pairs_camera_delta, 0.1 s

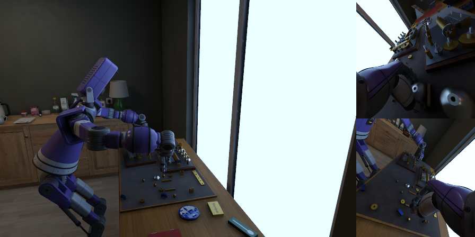R -74 257 1116, -1 96 27, -8 -27 96, 0, tips 15 42 124, 24 51 125, 6 50 125, -10 41 61. L -263 210 1948, 2 97 25, -70 -17 70, 55, tips 15 -9 124, 23 -79 125, 6 -79 125, -10 -40 66. Base. Camera 748, 0 -96 -27

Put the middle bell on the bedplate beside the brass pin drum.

R: position x=+1 y=+0 z=+0 thumb thumb_x=+0 thumb_y=+3 thumb_z=-1 index index_x=-1 index_y=-2 index_z=+0 middle middle_x=+0 middle_y=-1 middle_z=+0 ring ring_x=+0 ring_y=+0 ring_z=-1 | L: position x=+0 y=+2 z=+0 rotation rx=-0.3 ry=+0.1 rz=-0.2 grip=-19 thumb thumb_x=-1 thumb_y=-3 thumb_z=+0 index index_x=+0 index_y=+5 index_z=+0 middle middle_x=+0 middle_y=+5 middle_z=+0 ring ring_x=+0 ring_y=+0 ring_z=+0 | base forward=+0 left=+0 turn_left=+0.0
